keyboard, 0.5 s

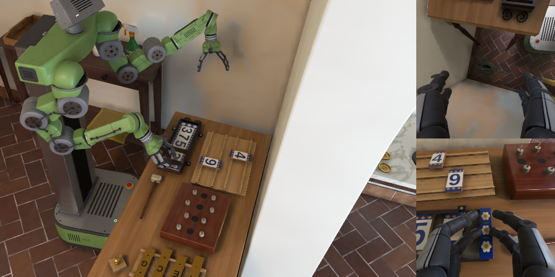R -59 1343 1164, 65 73 -20, -29 0 -96, 24, tips 18 -20 147, 18 20 147, -18 15 146, -18 -15 146. L 125 1212 1719, 16 97 -20, -98 18 8, 126, tips 18 74 147, 18 -74 147, -18 -74 147, -18 74 147. Base. Camera 2209, 6 71 70, 100 -8 0

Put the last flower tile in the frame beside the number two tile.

R> d6 f20 w20 q1
